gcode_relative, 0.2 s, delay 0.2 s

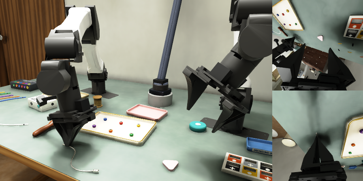R 439 -17 14, 0 22 -98, -99 -17 -4, 2. L 279 283 113, 35 -45 -82, 23 89 -39, 75. Camera 739 446 319, -76 -58 -29, -61 79 0

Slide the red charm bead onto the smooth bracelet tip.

T1 G91 G1 X-3.3 Y7.8 Z10.7 A2.0 B6.1 C-18.3 S0.0
T2 G91 G1 X-0.6 Y-1.4 Z0.5 A0.5 B0.2 C-0.9 S49.1
